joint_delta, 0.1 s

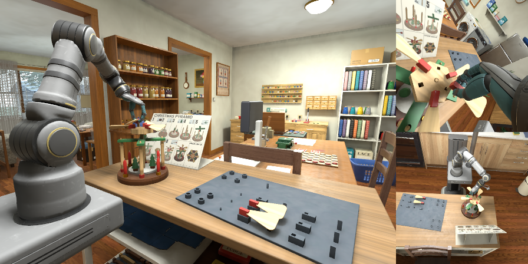R joints -10 18 31 89 -45 88 111, 453 151 1106, 0 0 -100, 44 -90 0, 8, tips 13 28 105, 21 48 106, 6 49 105. Torso joints 578. Base. Camera -138 -523 1190, 84 53 -16, 53 -85 0

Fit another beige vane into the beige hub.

R495509496493503512528492t502510497i499494498m500497499 B500500500
